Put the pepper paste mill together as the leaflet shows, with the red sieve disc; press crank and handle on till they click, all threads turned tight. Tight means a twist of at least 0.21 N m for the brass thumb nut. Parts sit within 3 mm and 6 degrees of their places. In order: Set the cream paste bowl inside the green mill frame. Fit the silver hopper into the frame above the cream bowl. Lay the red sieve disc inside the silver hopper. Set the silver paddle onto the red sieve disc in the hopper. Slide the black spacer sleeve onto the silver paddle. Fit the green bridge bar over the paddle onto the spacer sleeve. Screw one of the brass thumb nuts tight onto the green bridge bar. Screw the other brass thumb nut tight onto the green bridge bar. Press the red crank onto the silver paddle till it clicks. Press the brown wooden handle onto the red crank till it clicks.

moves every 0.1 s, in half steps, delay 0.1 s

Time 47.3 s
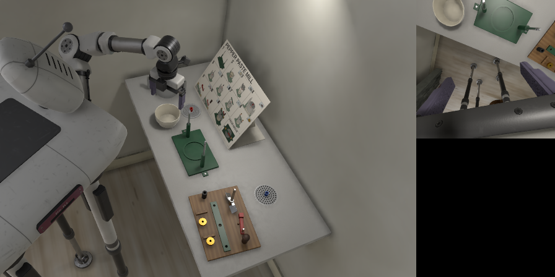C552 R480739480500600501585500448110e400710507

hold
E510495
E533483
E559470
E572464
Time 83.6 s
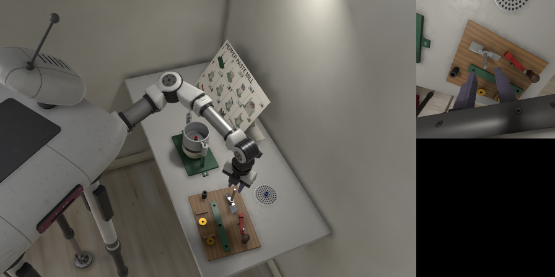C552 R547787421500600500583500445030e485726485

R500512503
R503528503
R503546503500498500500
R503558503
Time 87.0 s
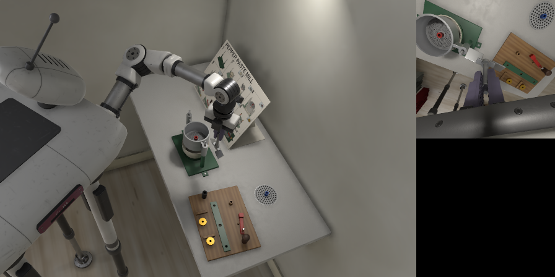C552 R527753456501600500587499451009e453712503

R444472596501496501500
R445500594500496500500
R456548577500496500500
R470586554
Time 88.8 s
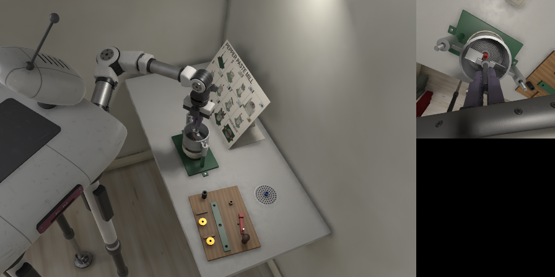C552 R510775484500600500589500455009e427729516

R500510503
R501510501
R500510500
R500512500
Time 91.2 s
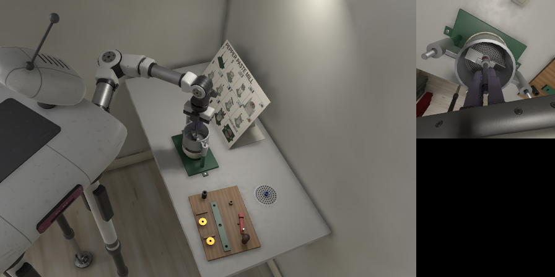C552 R510782484500600499589500454009e427733517

hold
hold
hold
R500488500
R500472500
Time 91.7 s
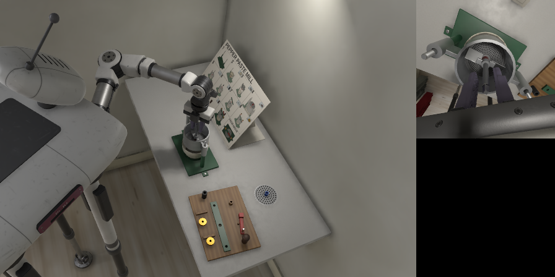C552 R510782484500600499589500454026e427733517

R503446491
R504430476501504501504
R510452438501510501500
R518488404500514500507
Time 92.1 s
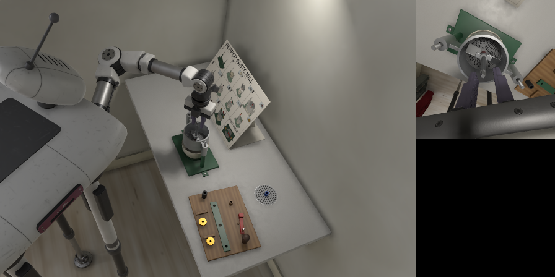C552 R511772482500600500588500453026e429727515

R522522391500516500500
R520546394500518500500
R518562401500518500500
R517572405500516500504
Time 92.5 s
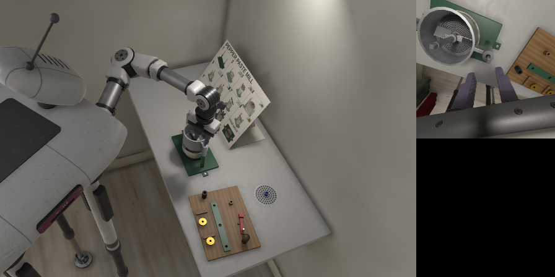C552 R515775460499600500582501443033e443726512

R517578411499516499500
R516582418499518499500
R514580425500516500500
R512572433500514500500
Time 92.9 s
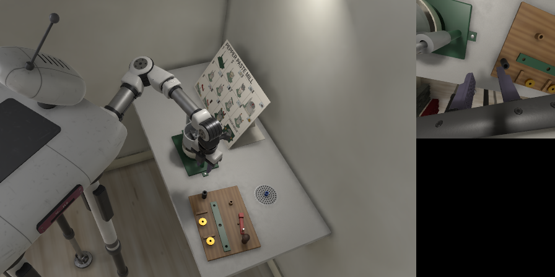C552 R519792441500600500574501433037e459731507

R509554453499510499500
R505538472499506499500
R503522486500504500500
R501510493500502500500
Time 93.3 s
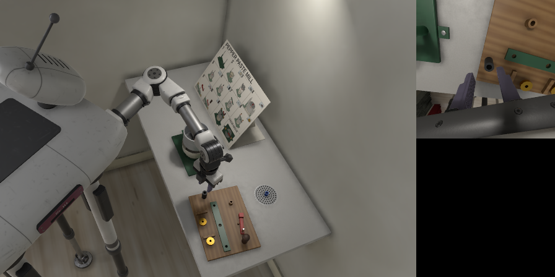C552 R521804430500600500569500427037e469737502

hold
hold
hold
R500510500
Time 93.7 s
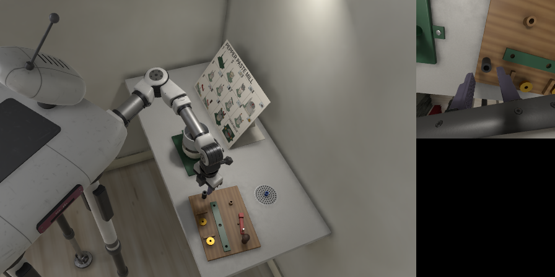C552 R521805429500600500568500427037e470738502

R500522500
R501536499
R500546497
R500540500
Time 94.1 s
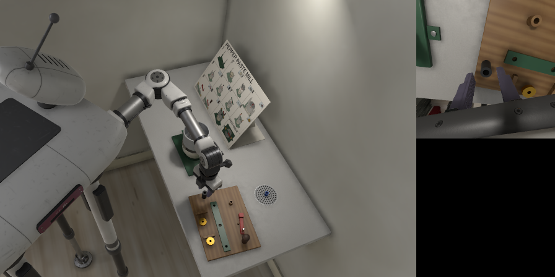C552 R521811428500600500568500427037e471740501

R500528500
R500516500
R500508500
hold
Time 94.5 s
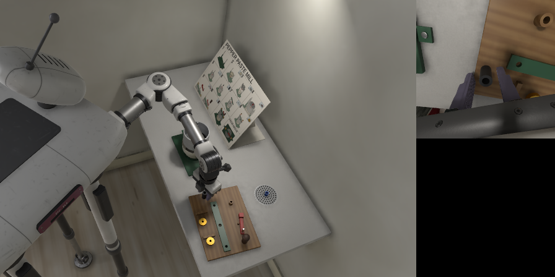C552 R521817428500600500568500427037e472743501

hold
R500500500501500499463
hold
hold
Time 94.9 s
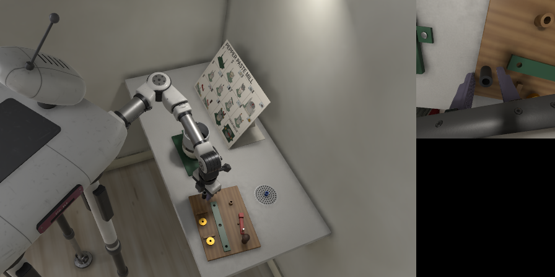C552 R521817428500600500568500427037e472743501

hold
hold
hold
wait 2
R500484500
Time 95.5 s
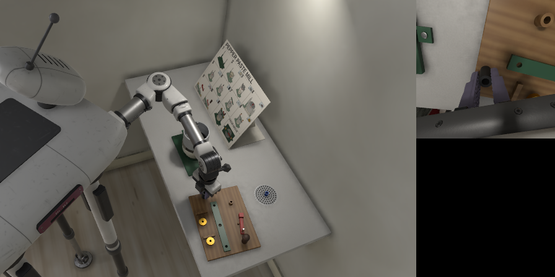C552 R521817428500600501568500427019e472743501

R500464500
R497436509
R496412521
R492398543499500501500
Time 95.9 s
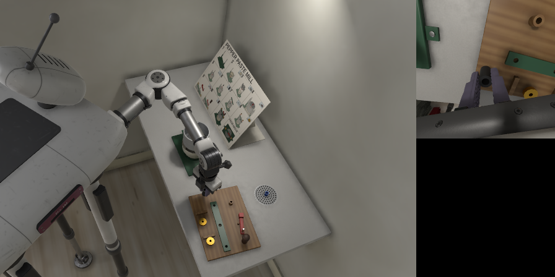C552 R521809429500600501568500427019e470739502

R490396560
R487400574
R486404581500500500500
R483410587
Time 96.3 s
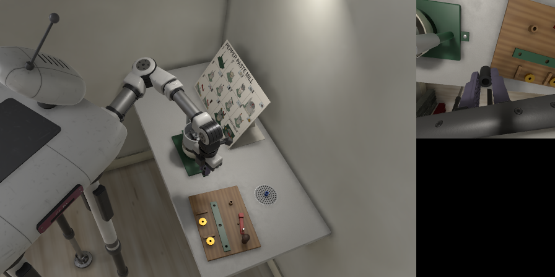C552 R519787441500600500568500427019e458729507

R483416592
R482426599
R480436604
R480450604
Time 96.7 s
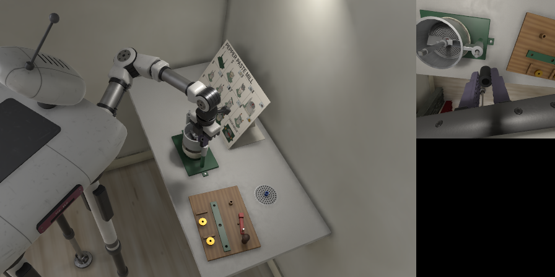C552 R515769461500600500568500427019e442724512

R483464598
R487490574
R492512545e470500505
R498518523e479488499
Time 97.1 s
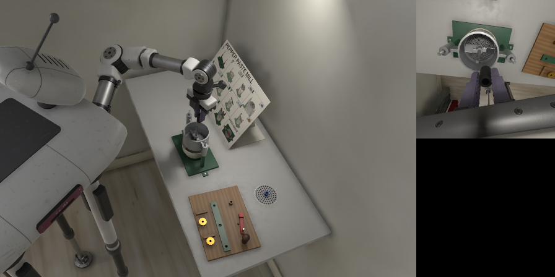C552 R511761481500600500568500427019e431725514

R499510510e487484496
R500504503e494490497
R500502500
hold
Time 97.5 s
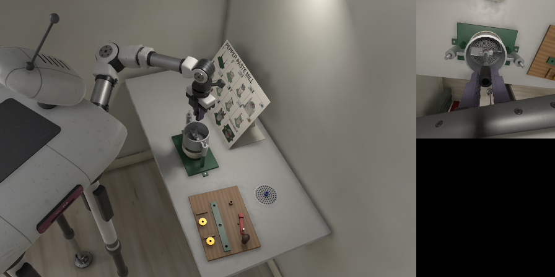C552 R510763485500600500568500427019e428722514

hold
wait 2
R499504499
R499508499
R500510500
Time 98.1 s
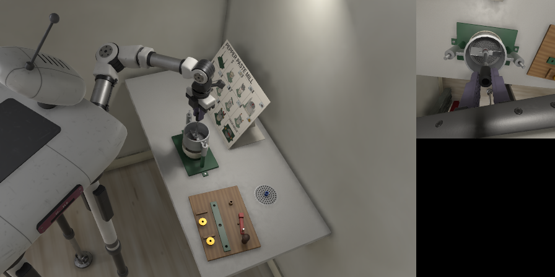C552 R510764484500600500568500427019e428723514

R500510500
R500510500
R500510500
R500512500
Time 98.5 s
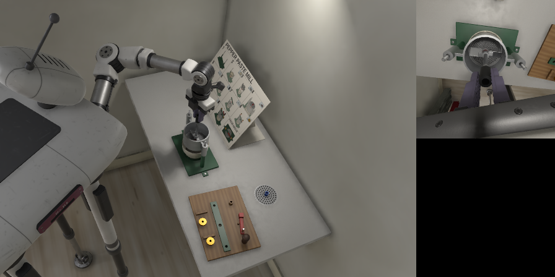C552 R510766484500600500568500427019e428724514

R500512500
R500512500
R500512500
R500512500
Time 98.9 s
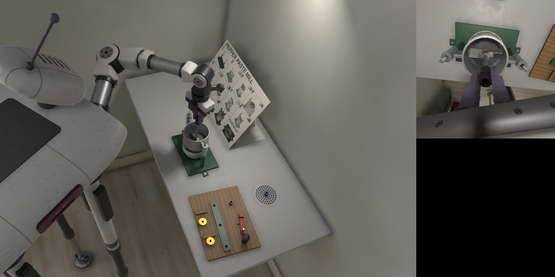C552 R510769484500600500568500427019e428725515

R500510500
R500510500
R500512500
R500512500
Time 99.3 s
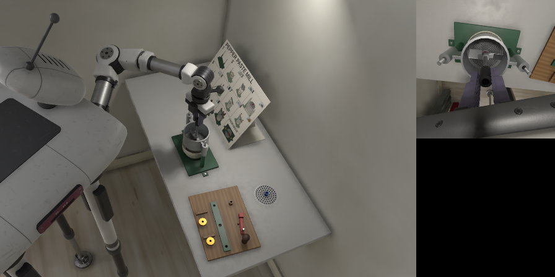C552 R510771484500600500568500427019e428726515

R500508500
hold
hold
R500502500
R500512500
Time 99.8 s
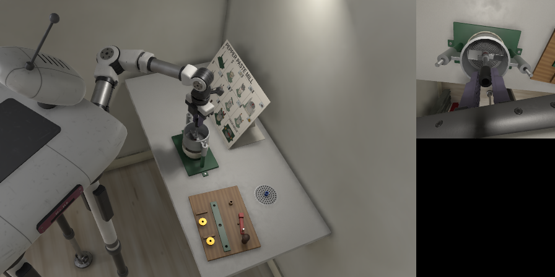C552 R510773484500600500568500427019e427727515

R500524500
R501538501
R501550501
R499554501
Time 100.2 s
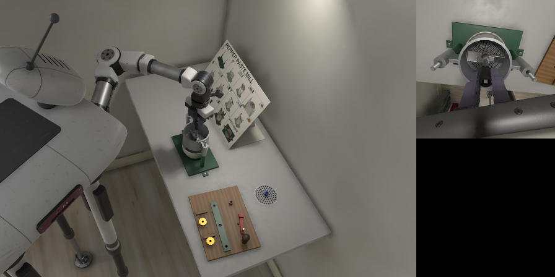C552 R510778484500600500568500427019e427729516

R499548501
R500534500
R500522500
hold
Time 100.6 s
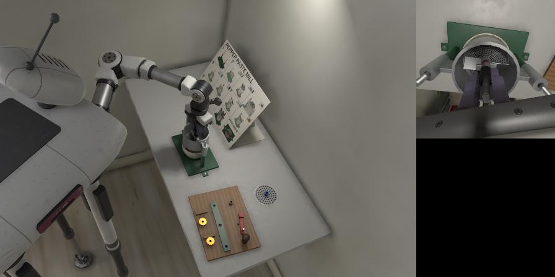C552 R510788485500600500568500427019e427734517

hold
hold
R500502500500500500515
hold
hold
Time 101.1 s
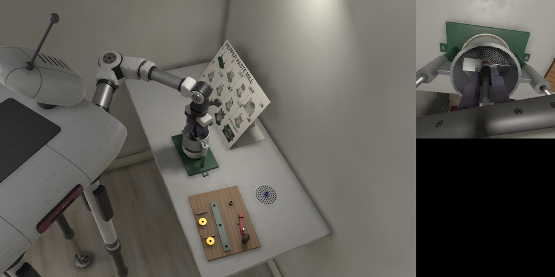C552 R510789484500600500568500426019e427735517

hold
hold
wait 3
R500486500
R500468500
